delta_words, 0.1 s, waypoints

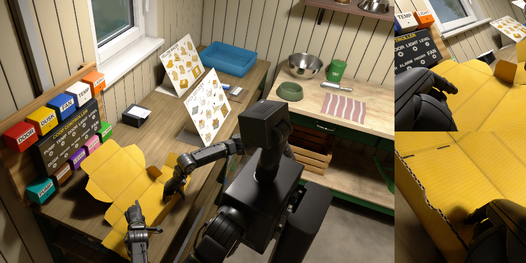R -32 1185 937, 26 93 -24, -95 30 11, 58, tips 13 -7 103, 13 91 103, 5 37 62, -9 34 55, -18 33 50. L -161 1099 792, 4 82 57, 40 51 -76, 61, tips 13 11 103, 13 -89 104, 5 -37 63, -9 -34 56, -18 -33 50. Base. Camera 1210, 4 64 77, 100 -6 0

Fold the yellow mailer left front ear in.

R right 1 down 4 away 1 tipaway 0 close 1t500501500i499499500m500500500r500500500l500499500 L left 1 up 2 near 16 tipaway 5 ccw 10 tipright 5 close 1t500499500i500501500m500500499r500501500l500500499 B500500500
